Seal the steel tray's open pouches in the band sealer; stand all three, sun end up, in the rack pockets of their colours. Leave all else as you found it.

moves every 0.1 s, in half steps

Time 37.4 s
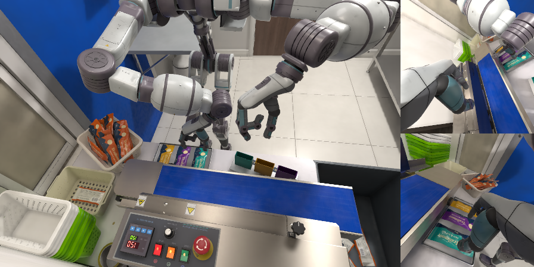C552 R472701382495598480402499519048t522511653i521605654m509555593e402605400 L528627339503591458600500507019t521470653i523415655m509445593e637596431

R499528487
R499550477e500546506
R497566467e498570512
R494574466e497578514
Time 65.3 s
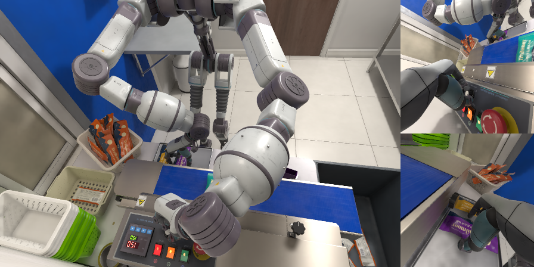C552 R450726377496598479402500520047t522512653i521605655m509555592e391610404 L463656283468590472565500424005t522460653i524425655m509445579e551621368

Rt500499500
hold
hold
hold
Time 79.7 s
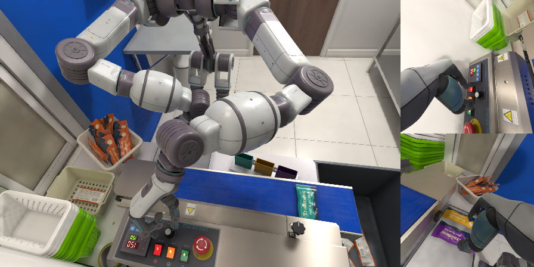C552 R452703386495598480402499520048t522511653i521605654m508555593e387597404 L462646283517590461591500541019t521469653i523415655m509446592e569622373

R492568471
R492574471
R493568473
R497554482497502499500
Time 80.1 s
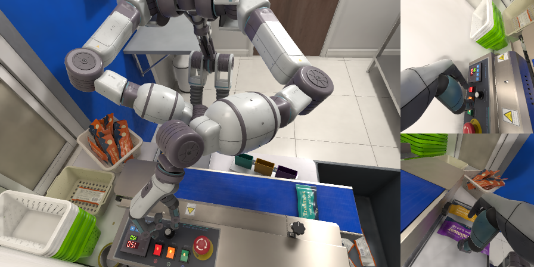C552 R451718380495598481402499521048t522511653i521605654m508555593e389606404 L462647283517590461591500541019t521469653i523415655m509446592e569622373

R497542493
R499534498
R500530500
R499522498
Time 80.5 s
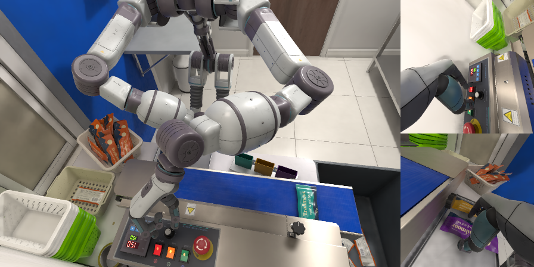C552 R450726379495598480402499522048t522511653i521605654m508555593e391612404 L462646283517590461591500541019t521469653i523415655m509446592e569622373

R500514500
R500512500
hold
Rt500499501
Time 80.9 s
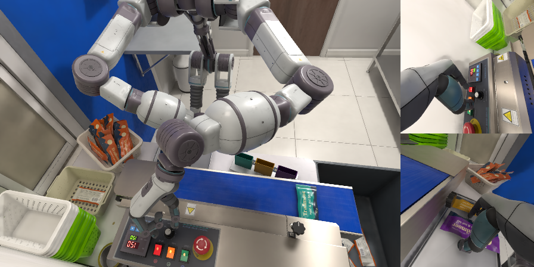C552 R450726379496598479402500522047t522512653i521605654m508555593e390612404 L462646283517590461591500541019t521469653i523415655m509446592e569622373

hold
Rt500499500i500497497
R498512501t501503494i501494492
R501512502502500504500t500505492i501494492
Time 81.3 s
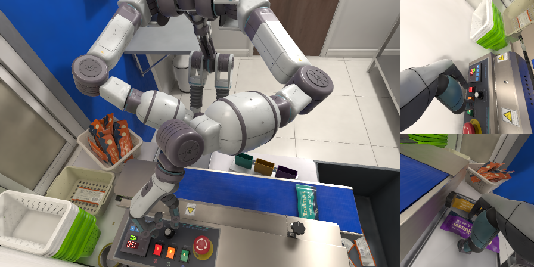C552 R450727379497598479402501521044t523512650i522600649m508555593e390612404 L462647283517590461591500541019t521469653i523415655m509446592e569622373

Rt500505493i501496492
R498506501t499504495i501496492
R499504503t501505491i501496492
R499506503t502506490i502496493
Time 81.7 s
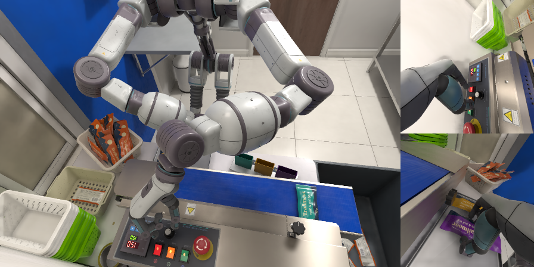C552 R450728379495598480402499521035t523519640i524595638m508555593e391613404 L462646283517590461591500541019t521469653i523415655m509446592e569622373

R501506502t501504495i500500501
R500506500t499502504i500497502m501500498
R502504499t498504505i500492501m501499496
Rt499502504i501494499
